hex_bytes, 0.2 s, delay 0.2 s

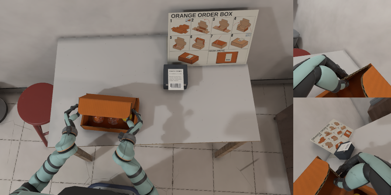R -101 1168 354, -39 17 91, 90 27 34, 9, tips 13 30 104, 19 48 106, 3 53 109. L -331 1169 384, 61 17 77, 78 -27 -56, 4, tips 10 -33 104, 17 -46 107, 4 -52 108. Base. Camera 1326, -2 94 34, 100 3 0

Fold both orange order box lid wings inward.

71681D79F6E488A6C5FFF8008008008008008008008008007117DC79E9188A0946FFF800800800800800800800800800800800800
